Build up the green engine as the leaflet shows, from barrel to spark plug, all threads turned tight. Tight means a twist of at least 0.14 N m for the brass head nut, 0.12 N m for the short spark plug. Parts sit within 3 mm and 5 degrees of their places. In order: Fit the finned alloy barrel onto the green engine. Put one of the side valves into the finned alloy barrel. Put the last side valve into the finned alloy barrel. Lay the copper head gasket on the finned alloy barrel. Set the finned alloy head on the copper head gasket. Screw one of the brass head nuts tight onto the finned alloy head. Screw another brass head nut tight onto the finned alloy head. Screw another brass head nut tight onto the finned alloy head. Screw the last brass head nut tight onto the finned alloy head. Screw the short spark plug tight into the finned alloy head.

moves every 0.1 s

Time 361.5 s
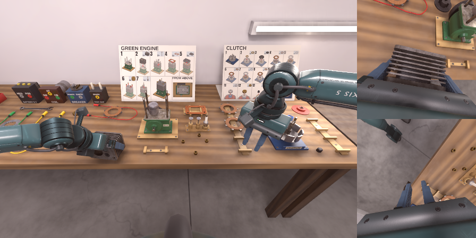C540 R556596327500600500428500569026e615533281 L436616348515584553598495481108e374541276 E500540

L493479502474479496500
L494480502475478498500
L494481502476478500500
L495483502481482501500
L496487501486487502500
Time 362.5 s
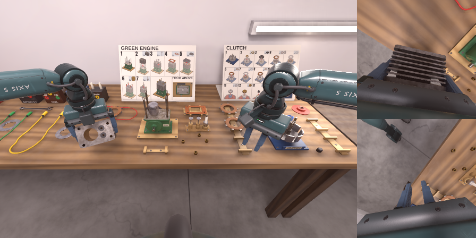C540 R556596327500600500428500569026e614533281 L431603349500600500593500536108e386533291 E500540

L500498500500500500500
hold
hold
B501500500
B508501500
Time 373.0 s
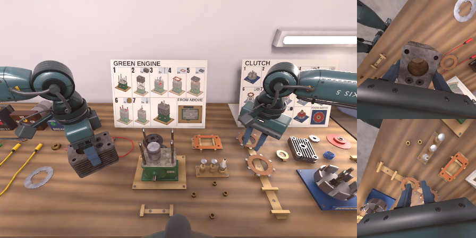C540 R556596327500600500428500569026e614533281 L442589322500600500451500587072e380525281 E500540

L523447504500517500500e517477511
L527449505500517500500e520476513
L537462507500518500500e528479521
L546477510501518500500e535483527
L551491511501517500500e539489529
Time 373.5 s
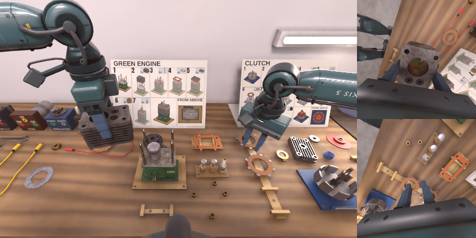C540 R556596327500600500428500569026e615533281 L457569324500600499479501598072e393514290 E500540

L549499511500515500500e540494528
L539503508500511500500e532498521
L527503506500508499500e522499513
L516502503500505499500
L510501502500503500500
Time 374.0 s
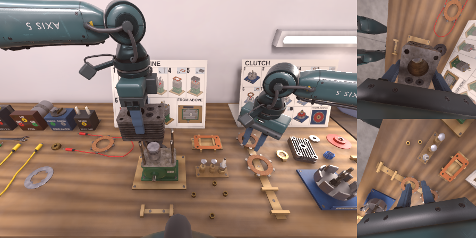C540 R556596327500600500428500569026e614533281 L478569328500600499502501600072e409512300 E500540

L506500501501502500500
L504499501
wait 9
L500497499
hold
hold
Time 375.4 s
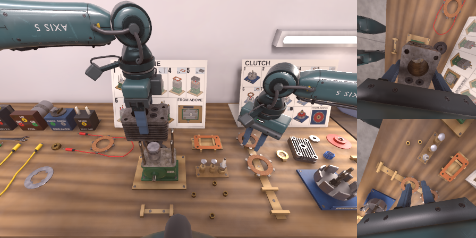C540 R556596327500600500428500569026e614533281 L480570328500600500504500600072e410512301 E500540

hold
L506500499
L512502499
L513503499
L510503500
L505503500
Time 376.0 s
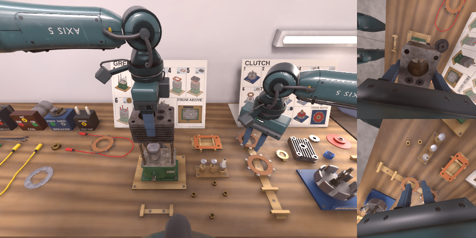C540 R556596327500600500428500569026e614533281 L484572328500600500504500600072e414513303 E500540

L502503500
L500503499
L500503499
L500502499
L500499499499500500500
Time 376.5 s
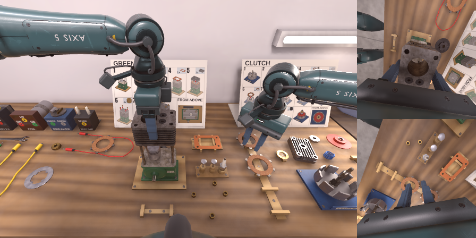C540 R556596327500600500428500569026e614533281 L485574328500600500504500600072e414514303 E500540

hold
hold
L500506499
L500515499
L500520499
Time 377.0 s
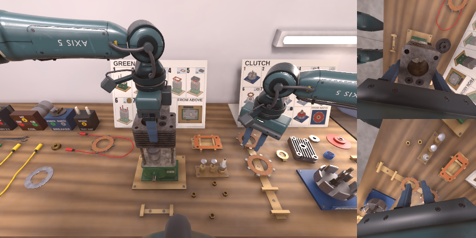C540 R556596327500600500428500569026e614533281 L485577328500600500504500600072e414515304 E500540

L500521499
L500521499
L500521500
L500521500
L500521500e501508503
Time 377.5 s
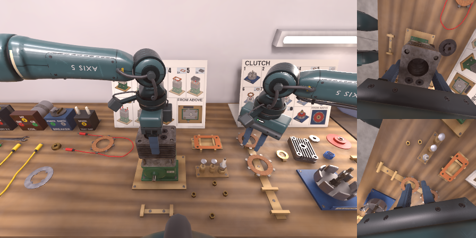C540 R556596327500600500428500569026e614533281 L485590328500600499504501600072e415521306 E500540

L500518499e501506502
L500515500e501506502
L500510500e501505502
L500507500e500503501
Le500500500
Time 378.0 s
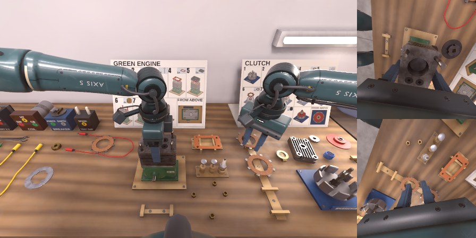C540 R556596327500600500428500569026e614533281 L485599328500600499504501600072e415525307 E500540

hold
hold
L500501499500500500512
hold
hold
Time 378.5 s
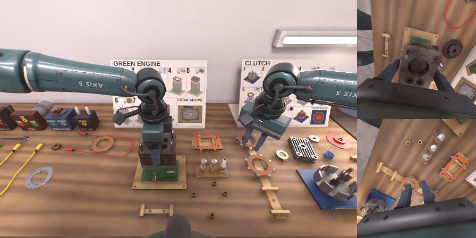C540 R556596327500600500428500569026e614533281 L485599328501600499504501600084e415525307 E500540

hold
L500495500
L500485500
R495500500 L500472500
R485501499 L499460500
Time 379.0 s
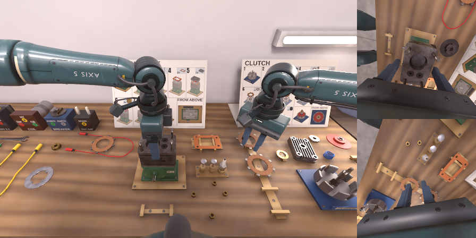C540 R555596327500600500428500569026e614533282 L485593328501600499504501600084e415522306 E500540

R473501499 L492457498
R462502499 L478465494
R454503499 L465477491
R450505498 L455489488e462497476
R453509498 L450498487e459501472
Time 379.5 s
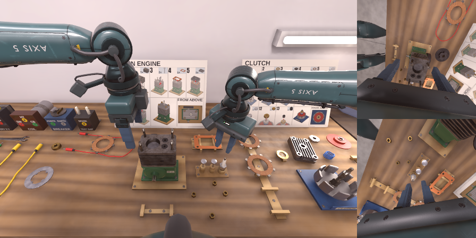C540 R535597327500600500428500569026e601533294 L472577325501600499504501600084e402516298 E500540

R460514498 L449504487
R470516499 L449507487
R481514500 L450508487
R489511500 L450508487
R494507500e493499503 L450509486
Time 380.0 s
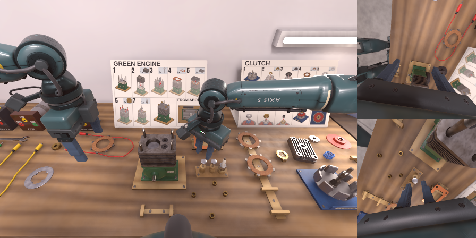C540 R520605327500600500428500569026e590537302 L442581318501600499504500600084e379523280 E500540

R496504500e495498502 L450509486500500501500
R498502500 L450508487
R499502500 L451507488
L453508488
L460507489
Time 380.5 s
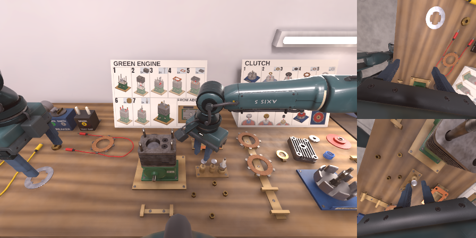C540 R519606327500600500428500569026e588536302 L416585312501600500504500600084e366534258 E500540

L471505492
L483502496
L493501499
hold
hold
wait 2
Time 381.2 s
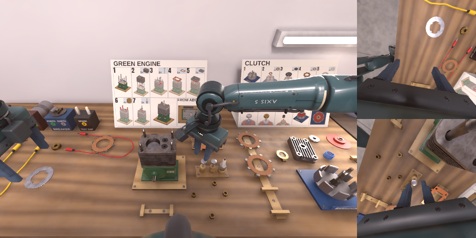C540 R519606327500600500428500569026e588536302 L409586311500600500504500600084e364538251 E500540

R503507499
R506513499
R506515499
R504513499
R502510499
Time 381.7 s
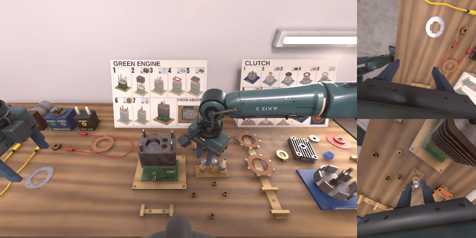C540 R521611327500600500428500569026e590539302 L409586311500600500504500600084e364538251 E500540

R501507499
R500504500
R500503500
hold
hold
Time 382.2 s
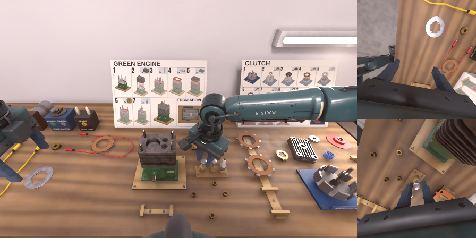C540 R522614327500600500428500569026e590540302 L409586311500600500504500600084e364538251 E500540

R500500500500500500488
hold
hold
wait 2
R500500501500500500495
hold
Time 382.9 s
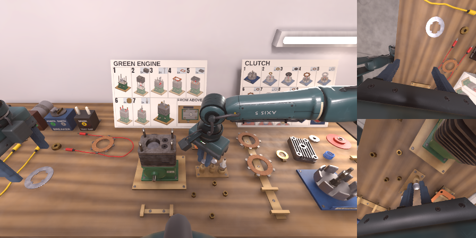C540 R522614327500600500428500569017e590540302 L409586311500600500504500600084e364538251 E500540

hold
R500489500
R500477500
R499469500
R497466500
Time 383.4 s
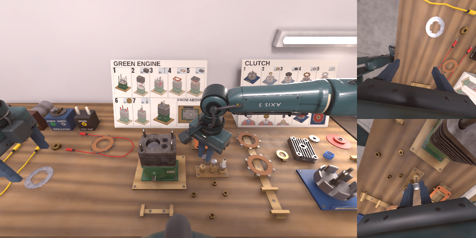C540 R522608327500600500428500569017e590537301 L409586311500600500504500600084e364538251 E500540

R492459500
R487452501
R484449501
R483447502e485472500
R483446502e483471499
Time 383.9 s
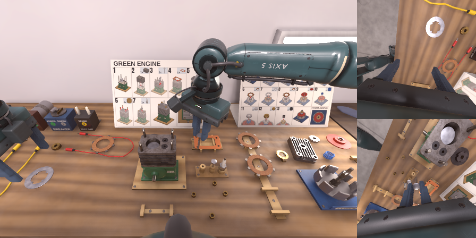C540 R516584327500600500428500569017e585525302 L409586311500600500504500600084e364538251 E500540

R481448502
R470458503
R460472504
R456496504
R460515504
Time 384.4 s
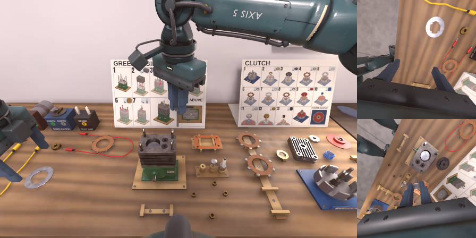C540 R498563330500600500428500569017e568516304 L409586311500600500504500600084e364538251 E500540

R474524503
R489523502
R497517500
R499511500
R499506500
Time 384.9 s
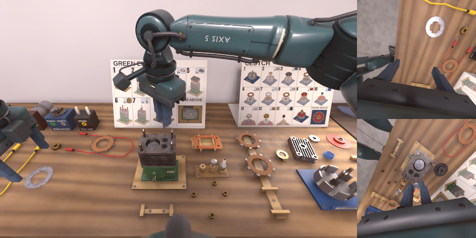C540 R491573331500600500428500569017e562520307 L409586311500600500504500600084e364538251 E500540

R499504500
R500502500
hold
hold
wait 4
R500504500
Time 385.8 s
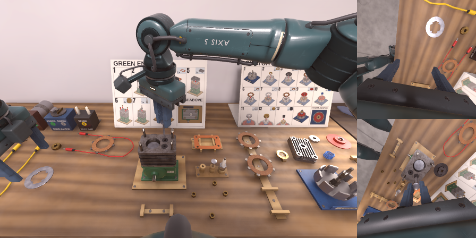C540 R491574331500600500428500569017e562521307 L409586311500600500504500600084e364538251 E500540

R501507500
R501507500
R500505500
R500506500
R500506500
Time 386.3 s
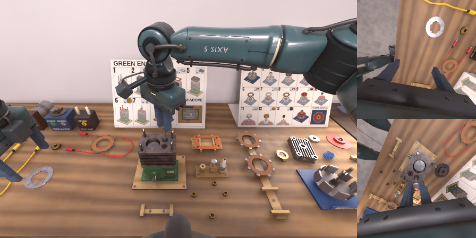C540 R491578331500600500428500569017e562523307 L409586311500600500504500600084e364538251 E500540

R500504500
hold
hold
hold
R500509500
R500518500e500504501
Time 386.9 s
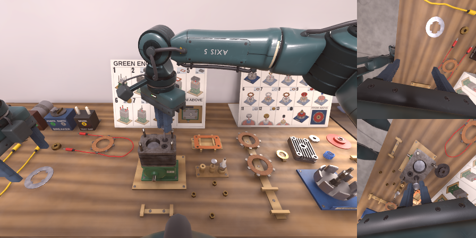C540 R491579331500600500428500569017e562524308 L409586311500600500504500600084e364538251 E500540

R500523500e499507502
R500521500
R500517500
R501511500
R500506500
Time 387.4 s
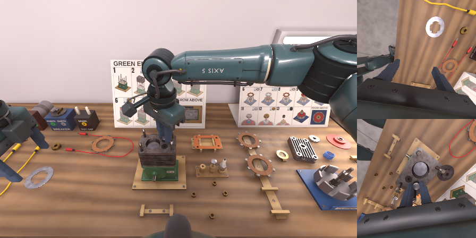C540 R491589331500600500428500569017e562528308 L409586311500600500504500600084e364538251 E500540

R500504500
hold
R500501500500500499510
R500501500500500499505
R501501500500500500500
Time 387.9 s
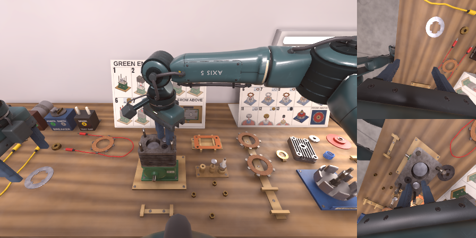C540 R491590331501600500428501569025e562528309 L409586311500600500504500600084e364538251 E500540

hold
hold
hold
R500490500
R501479500
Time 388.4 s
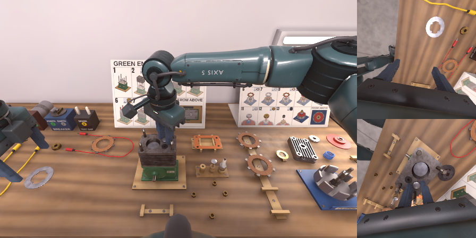C540 R491589331500600500428500569022e562527308 L409586311500600500504500600084e364538251 E500540

R507468499
R516465498500499500504
R532474498
R545491497500498500500
R546512497500498500500
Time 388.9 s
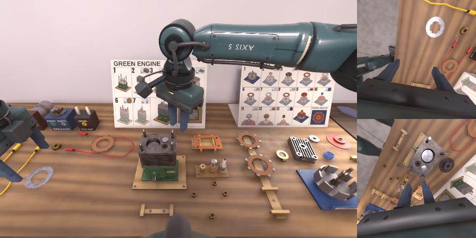C540 R504576329500600500427500568026e574522305 L409586311500600500504500600084e364538251 E500540

R541529497500497500500
R535539497499497499500
R533542497499498499500e529518492
R530540497500498500500e526516491
R527536498500498500500
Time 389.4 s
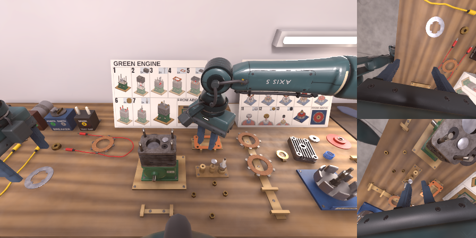C540 R522595327500600500424500565026e592531300 L409586311500600500504500600084e364538251 E500540

R520527499
R514519499500499499500
R509512499
R505507499
R503504500
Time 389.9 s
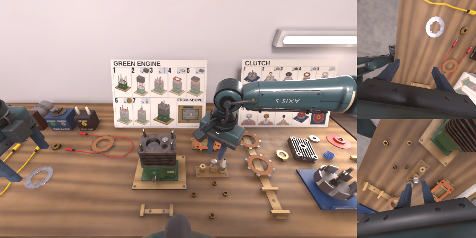C540 R529604326501600500423501564026e597535298 L409586311500600500504500600084e364538251 E500540

R502503500
hold
R501500500
hold
hold
hold
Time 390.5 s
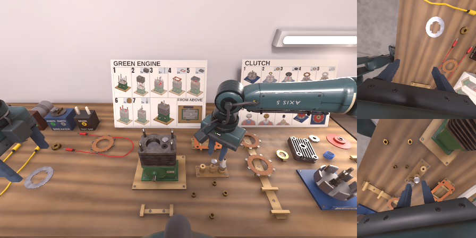C540 R530605326501600500423501564026e597536297 L409586311500600500504500600084e364538251 E500540

R500508500
R500516500
R500517500500500501500
R500514501
R500510500
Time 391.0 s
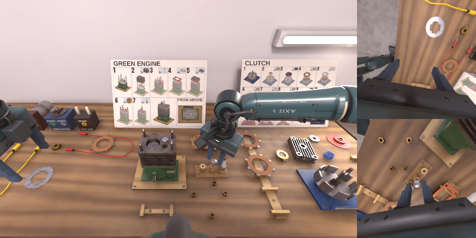C540 R530612327500600500423500564026e597539298 L409586311500600500504500600084e364538251 E500540

R499507500
R500504500
R500503500
hold
hold
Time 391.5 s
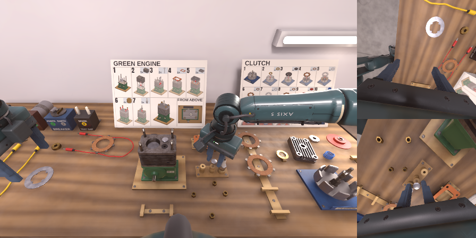C540 R530614327500600500423500564026e597540298 L409586311500600500504500600084e364538251 E500540

R500500500500500500488
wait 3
R500500500500500500495
hold
hold
R500490500
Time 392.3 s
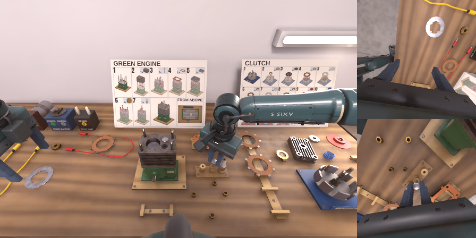C540 R530614327500600500423500564017e597540298 L409586311500600500504500600084e364538251 E500540

R500480500
R499472500500499500500
R496469500500497500500
R487466499500492500500
R478463498500487500500e482479507
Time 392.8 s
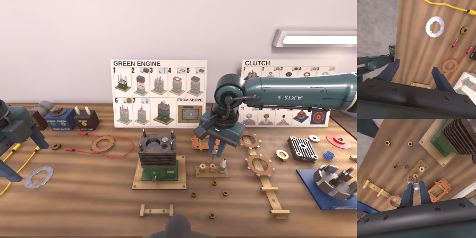C540 R528599326500600500419500559017e596534298 L409586311500600500504500600084e364538251 E500540

R472460498500484499500
R469459498500482500500
R468459497500480500500
R468459497500480500500
R468459497500481500500
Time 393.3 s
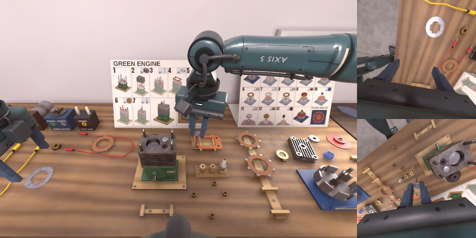C540 R512578326500600500404500529017e583523302 L409586311500600500504500600084e364538251 E500540

R467459497500480500500
R465464497500476500500
R463473497500472500500
R469497497500471500500
R479519498500474500500
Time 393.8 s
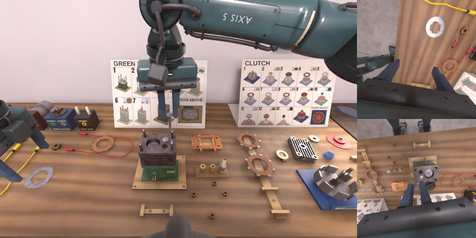C540 R494563324501600500401501483017e566518306 L410586311500600500504500600084e364538251 E500540

R489526500500481501500
R495521500500489501500e497508503
R498514500500494500500
R499508500 L500500499
R500505500500498500500
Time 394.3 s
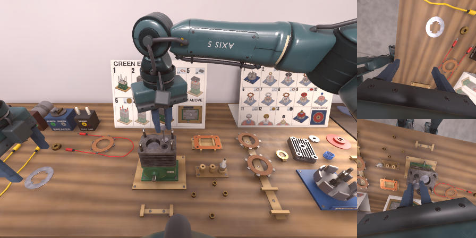C540 R491573324500600500407500463017e563523307 L409586311500600500504500600084e364538251 E500540

R500504500
hold
hold
hold
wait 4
R500504501
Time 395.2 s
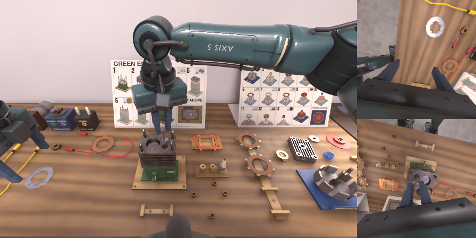C540 R491574324500600500407500462017e563523307 L409586310500600500504500600084e364538251 E500540

R501507501
R501507501
R500505501
R500505500
R500506500
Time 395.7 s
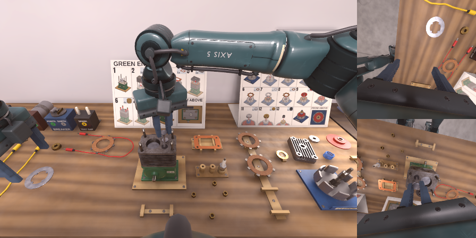C540 R491577325500600500407500462017e563525308 L409586310500600500504500600084e364538251 E500540

R500504500
hold
hold
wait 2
R500508500
R500515500
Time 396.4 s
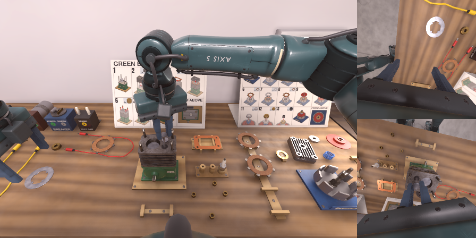C540 R491580325500600500407500462017e564526308 L409586310500600500504500600084e364538251 E500540

R500519500
R500519500
R500517500
R500513500
R501509500
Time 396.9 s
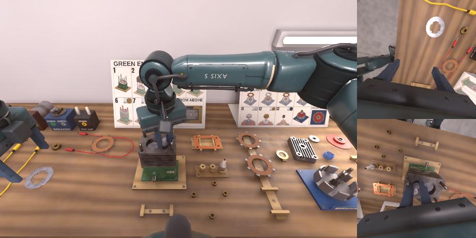C540 R491588325500600500407500462017e564531309 L409586310500600500504500600084e364538251 E500540

R500506500
R500504500
R500503500
hold
R501501500500500500510
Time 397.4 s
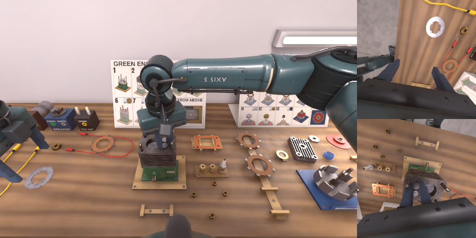C540 R491590325500600500407500462017e564532309 L409586310500600500504500600084e364538251 E500540

R501501500500500500505
hold
hold
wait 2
R500490500
R501479501500501500500
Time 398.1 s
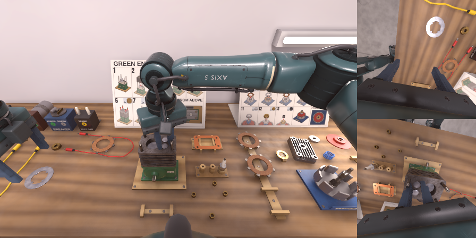C540 R491587325500600500407500462022e564531309 L409586310500600500504500600084e364538251 E500540

R506469506500506500500
R513469512500513500540
R524479522500525500540
R534492531500535500540
R539499535500539500540
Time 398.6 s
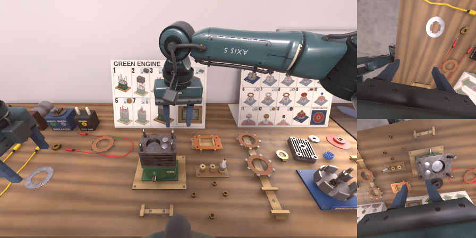C540 R503577335500600500400500503051e570525307 L409586310500600500504500600084e364538251 E500540

R539502534500539500538e521498495
R535509531500540500500
R530519527500540500500
R525532523501539500500
R521541519501539500500
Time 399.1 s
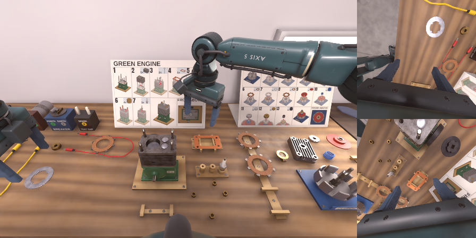C540 R519587349500600500428500569084e579528305 L409586310500600500504500600084e364538251 E500540

R520544517500540500500
R519544517500539500500
R518542516500537500500
R516538514501533500500
R512529511501525500500
